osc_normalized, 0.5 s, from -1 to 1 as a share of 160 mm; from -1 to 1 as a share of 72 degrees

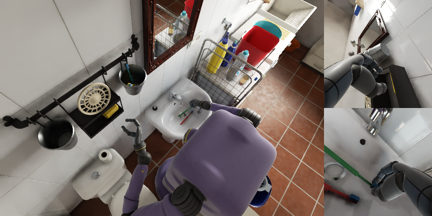R 386 -446 784, 11 -5 -99, 98 -15 12, 5, tips 17 29 105, 26 50 106, 7 50 106. L 478 192 1311, 94 25 22, -14 89 -44, 26, tips 17 -19 106, 26 -61 106, 7 -61 106. Camera 153 354 2173, 27 -37 -89, -73 -68 7

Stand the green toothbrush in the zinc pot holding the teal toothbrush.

[-0.060, -0.001, 0.659, 0.000, 0.000, 0.000, 1.00, 0.000, 0.008, -0.004, 0.000, 0.000, 0.000, 0.000, 0.000, 0.000, -0.002, 0.001, 0.001, 0.000, 0.000, 0.000, 0.38, 0.000, 0.000, 0.000, 0.000, 0.000, 0.000, 0.000, 0.000, 0.000]
